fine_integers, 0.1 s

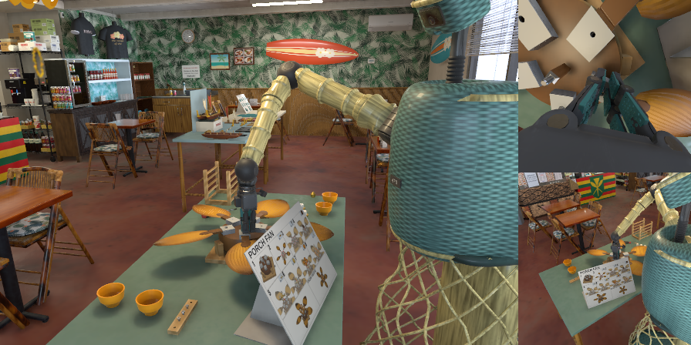R 607 -330 894, 0 0 -100, -15 99 0, 9. Base. Camera 752 984 1491, -14 -95 -27, -99 15 -2
60702,-32987,89360,2319,-31327,-24,919,0,0,0

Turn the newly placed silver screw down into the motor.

60698,-32556,89323,-2287,-31328,-29,0,0,0,1
